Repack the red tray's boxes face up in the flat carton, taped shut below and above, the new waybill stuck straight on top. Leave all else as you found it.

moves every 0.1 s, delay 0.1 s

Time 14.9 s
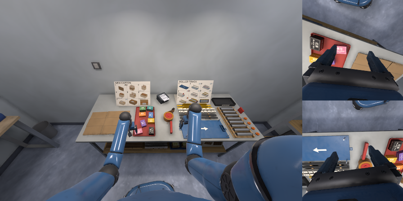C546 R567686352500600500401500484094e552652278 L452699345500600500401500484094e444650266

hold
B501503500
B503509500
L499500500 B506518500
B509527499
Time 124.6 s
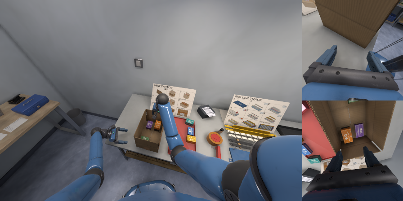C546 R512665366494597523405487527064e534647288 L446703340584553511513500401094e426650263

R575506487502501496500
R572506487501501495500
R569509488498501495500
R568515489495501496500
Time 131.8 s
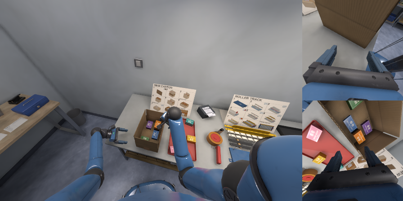C546 R525665347493595531429473565070e542655266 L445703340584553511513500401094e426650262

R565510490497535504500
R564515490495535504500
R563521490493534504500
R559530491490531504500
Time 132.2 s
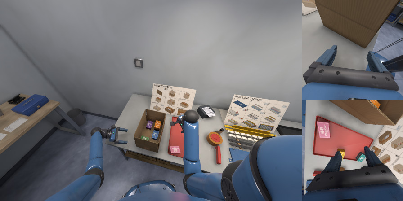C546 R553670342502596527473475593070e547656259 L446703340584553511513500401094e426650262

R554537492487528504500
R546541493484524504500
R537541494484520504500
R527536496490515502500
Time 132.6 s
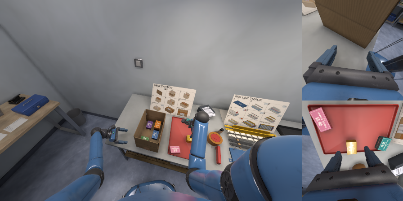C546 R574687339501600506513494599070e550656263 L445703340584553511513500401094e426650262

R519528497497510500500
R509515497
R503504498
R500500499500500500500
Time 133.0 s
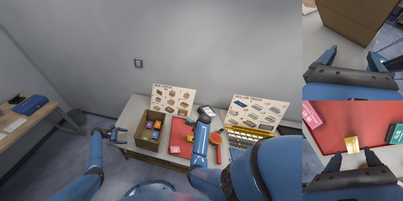C546 R581696338500600500525500597070e553655265 L445703340584553511513500401094e426650262

hold
R500502500
R500513500
R500526499500499500500
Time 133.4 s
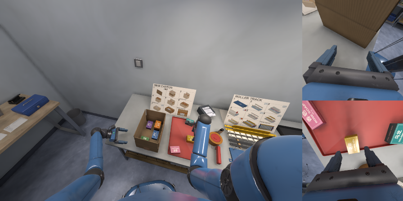C546 R581697337500600500525500597070e553655265 L446703340584553511513500401094e426650262

R500532498
R500533499
R500528500
R500520500501500500460
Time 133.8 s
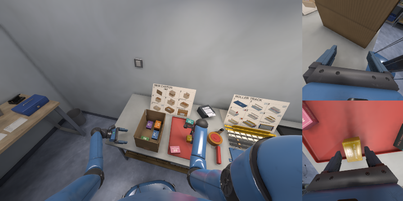C546 R581712337500600499524501597070e552656263 L446703340584553511513500401094e426650262

R500510500501500500460
R500503500500500500460
hold
hold
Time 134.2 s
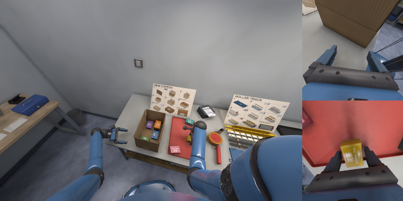C546 R581716337500600500524500597066e552656263 L446703340584553511513500401094e426650262

R500499500500500500460
R500499500500500500490
R500499500500500500490
R500497500500500500490
R500481500
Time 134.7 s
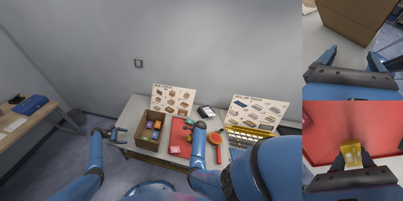C546 R581715337500600500524500597048e552656263 L445703340584553511513500401094e426650262

R499463500500499500500
R493447501500496500500
R487437502501493499500
R482432503510490496500
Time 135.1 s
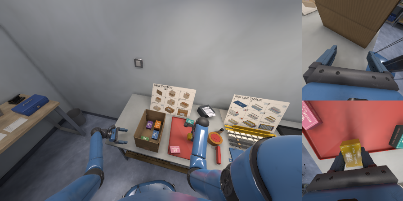C546 R580701337500600500522500598048e552655263 L445703340584553511513500401094e426650262

R477434503519487494500
R467439504521483493500
R458446506518479493500
R447460509513474495500
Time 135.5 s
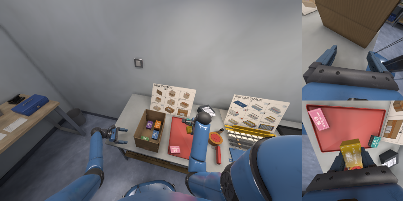C546 R570672339507597524501476597048e549656258 L446703340584553511513500401094e426650262

R438474511508470496500
R432487513504468496500
R430496513501468496500
R429500513500468496500
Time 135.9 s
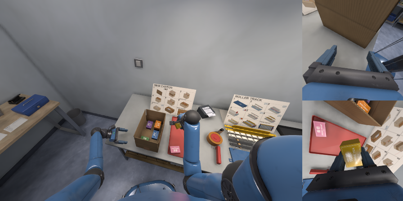C546 R544660344500592539460465584048e546656259 L445703340584553511513500401094e426650262

R429500512499467495500
R429500511499467495500
R430502511498468494500
R436514511493471493500
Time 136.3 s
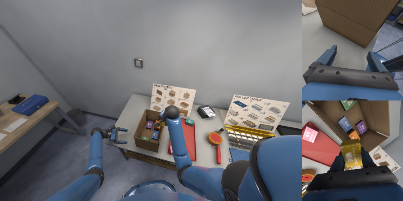C546 R513660349490593535422471556048e539654269 L446703340584553511513500401094e426650262

R444528510488476492500
R464543507483485491500
R482554504480494489500
R491561502484499492500
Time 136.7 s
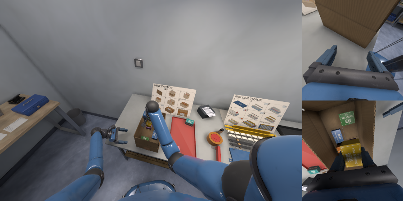C546 R491671353493599514405489529048e529649281 L446703340584553511513500401094e427650262

R492566502493500497500
R494565501
R496559500
R498548499
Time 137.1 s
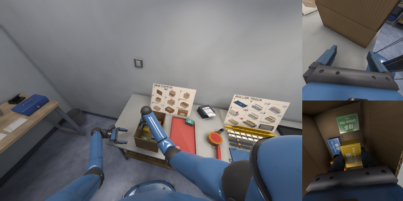C546 R487699354500600500404500529048e526647285 L446703340584553511513500401094e426650262

R500536499500500500511
R500521499
R500508500
hold
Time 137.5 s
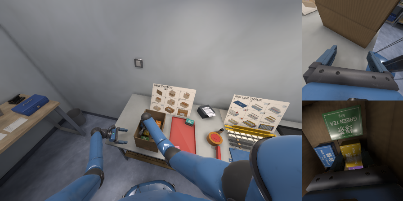C546 R486715354500600499404500529048e525646285 L446703340584553511513500401094e426650262

hold
hold
hold
hold
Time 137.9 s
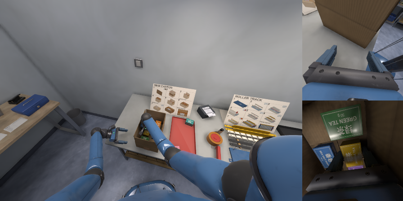C546 R486715354500600500404500529059e525646285 L446703340584553511513500401094e426650262

R500485500
R501468500
R503452499
R505441498501500500500
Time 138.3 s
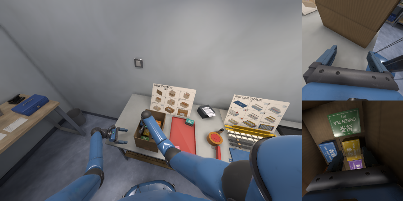C546 R487706354500600500404500529059e526647285 L446703340584553511513500401094e426650262

R507435497503500501500
R509434498506499503511
R516436500513497506500
R525442502519493508500
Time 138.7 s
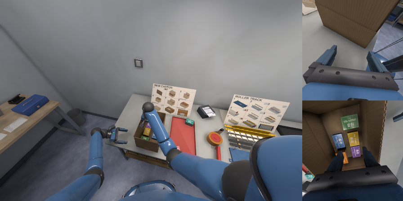C546 R490678354496600508404494528059e527648283 L446703340584553511513500401094e426650262

R542463508516486502500
R557486515510479494500
R565500518504476490500
R567505519501475488500
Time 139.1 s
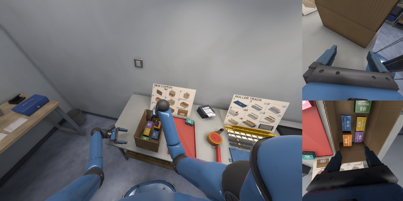C546 R510664358491596527400490502070e535651279 L445703340584553511513500401094e426650263

R568506519500475488500
R568505519499475488500
R567505518497475489500
R567507518495475490500
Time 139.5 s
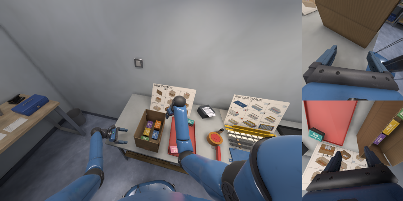C546 R539667366498597523407506464070e543650282 L446703340584553511513500401094e426650262

R566513518491474492500
R564519518488475494500
R560528518487476497500
R556535516489478499500
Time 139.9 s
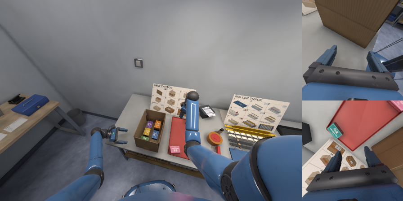C546 R567674374500600508428506431070e553645293 L445703340584553511513500401094e426650262

R548540513494481499500
R539541510498484499500
R529536507500488499500
R520528506501491499500
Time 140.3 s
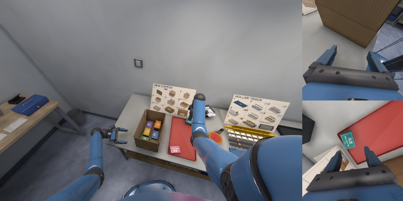C546 R586691379500600499449499414070e562637302 L445703340584553511513500401094e426650262

R511515503
R503505501
hold
hold
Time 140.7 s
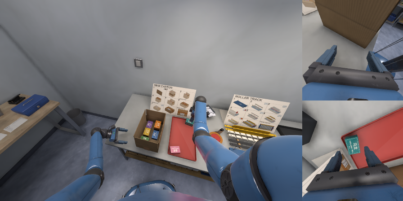C546 R590697380500600500454500411070e565635304 L445703340584553511513500401094e426650262

R499513500500498500500
R498526501500497501500
R498532501
R499532501
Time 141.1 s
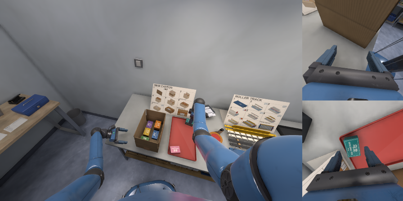C546 R589704381500600500456500410070e565635305 L446703340584553511513500401094e426650262

R500528500
R500520500501499499460
R500510500501499499460
R500503500500500500460
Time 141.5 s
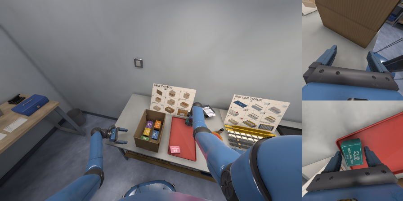C546 R589715380500600500457500410070e565632308 L445703340584553511513500401094e426650262

R500499500
R500499500500500500460
R500499500500500500490
R500496500500500500490
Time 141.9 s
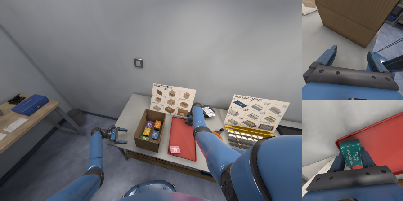C546 R589715381500600500457500410048e566631308 L445703340584553511513500401094e426650262

R500482500500500500490
R499465499
R494449499500503500500
R488439498500506500500
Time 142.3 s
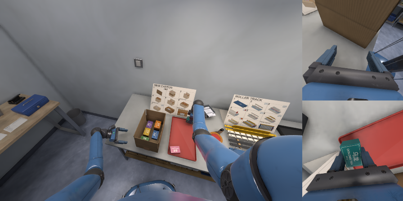C546 R589705381500600500456500410048e565634306 L445703340584553511513500401094e426650262

R482435497499509500500
R477436496500512501500
R469440496506515500500
R460447495512518499500
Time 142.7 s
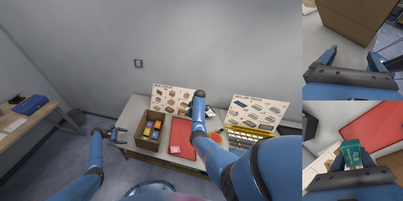C546 R580677380500600503443503418048e561637303 L446703340584553511513500401094e426650262

R449459493515522501500
R440471491515526505500
R435485490510527508500
R433495491505527510500
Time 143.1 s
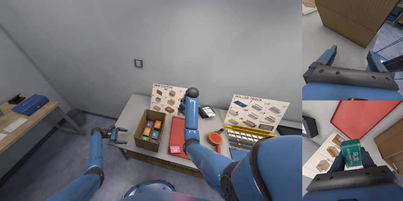C546 R557661376502597524418515445048e551644295 L446703340584553511513500401094e426650262

R432499492502528512500
R432500492500528513500
R432500492498527512500
R431501491497527511500
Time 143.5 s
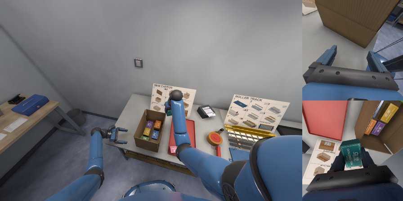C546 R528660372497597526401501484048e541646290 L445703340584553511513500401094e426650262

R431503491495527510500
R436510493491525508500
R454526498486518501500
R472542504482510496500
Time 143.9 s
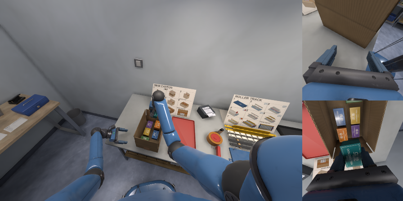C546 R500664370494598517403490522048e530644293 L446703340584553511513500401094e426650263

R483553507485505495500
R489560507492502498500
R493561506498500500500
R496556503
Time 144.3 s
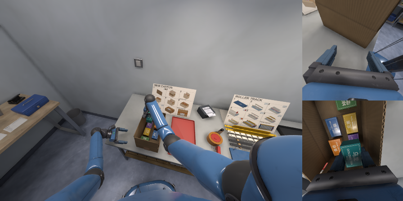C546 R493688372500600499404501529048e524638299 L446703339584553511513500401094e426650262

R498545501
R499534500
R500521500501500500511
R500509500
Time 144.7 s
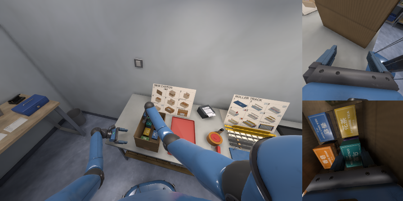C546 R492706373500600500404500529048e524637300 L446703340584553511513500401094e426650262

hold
hold
hold
hold
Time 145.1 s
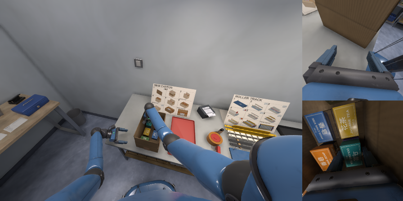C546 R492707373500600500404500529059e523637300 L446703340584553511513500401094e426650262

hold
hold
R500484500
R501466499
R503450496
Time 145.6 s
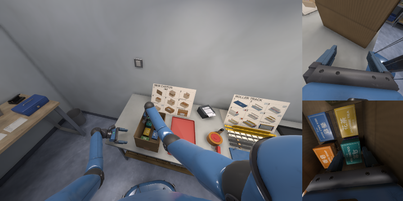C546 R492702373500600500404500529059e524637300 L446703340584553511513500401094e426650262

R506439493500500500500
R509434491504501502500
R512436487509503504504
R520454477512510506500
